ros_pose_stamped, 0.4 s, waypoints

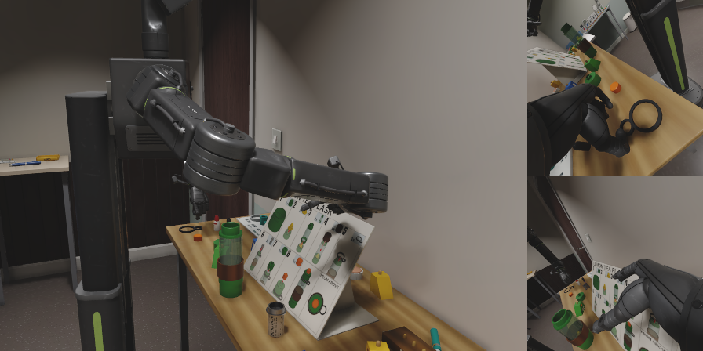R 415 -235 299, -63 61 -49, 69 73 2, 78, tips 13 -7 104, 19 81 107, 5 86 105, -8 34 55, -18 33 50. L 131 403 44, 0 0 -100, -19 98 0, 26, tips 13 -13 91, 13 -66 91, 6 -37 62, -8 -34 56, -18 -32 50. Base. Camera 170 -1130 586, 13 96 -24, 99 -13 2
right_pose: {position: {x: 0.4151, y: -0.2350, z: 0.2990}, orientation: {x: -0.316, y: -0.803, z: -0.195, w: 0.467}}
right_gripper: {position: 0.0777}
right_thumb: {thumb_x: 0.0130, thumb_y: -0.0068, thumb_z: 0.1042}
right_index: {index_x: 0.0193, index_y: 0.0815, index_z: 0.1066}
right_middle: {middle_x: 0.0054, middle_y: 0.0855, middle_z: 0.1053}
right_ring: {ring_x: -0.0081, ring_y: 0.0339, ring_z: 0.0550}
right_little: {little_x: -0.0183, little_y: 0.0326, little_z: 0.0500}
left_pose: {position: {x: 0.1313, y: 0.4033, z: 0.0435}, orientation: {x: 0.097, y: -0.995, z: 0.000, w: 0.002}}
left_gripper: {position: 0.0257}
left_thumb: {thumb_x: 0.0129, thumb_y: -0.0132, thumb_z: 0.0906}
left_index: {index_x: 0.0131, index_y: -0.0663, index_z: 0.0912}
left_middle: {middle_x: 0.0056, middle_y: -0.0368, middle_z: 0.0618}
left_ring: {ring_x: -0.0081, ring_y: -0.0342, ring_z: 0.0557}
left_little: {little_x: -0.0181, little_y: -0.0323, little_z: 0.0495}
base: {forward: 0.0000, left: 0.0000, turn_left: 0.000}

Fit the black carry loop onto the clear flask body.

right_pose: {position: {x: 0.4152, y: -0.2352, z: 0.2990}, orientation: {x: -0.316, y: -0.802, z: -0.194, w: 0.468}}
right_gripper: {position: 0.0775}
right_index: {index_x: 0.0197, index_y: 0.0844, index_z: 0.1054}
right_middle: {middle_x: 0.0054, middle_y: 0.0857, middle_z: 0.1052}
right_ring: {ring_x: -0.0081, ring_y: 0.0338, ring_z: 0.0550}
right_little: {little_x: -0.0182, little_y: 0.0326, little_z: 0.0501}
left_pose: {position: {x: 0.1309, y: 0.4040, z: -0.0004}, orientation: {x: 0.085, y: -0.996, z: 0.000, w: -0.002}}
left_gripper: {position: 0.0230}
left_thumb: {thumb_x: 0.0139, thumb_y: -0.0144, thumb_z: 0.0906}
left_index: {index_x: 0.0134, index_y: -0.0651, index_z: 0.0913}
left_middle: {middle_x: 0.0056, middle_y: -0.0369, middle_z: 0.0615}
left_ring: {ring_x: -0.0081, ring_y: -0.0340, ring_z: 0.0562}
left_little: {little_x: -0.0178, little_y: -0.0324, little_z: 0.0494}
base: {forward: 0.0000, left: -0.0001, turn_left: 0.000}
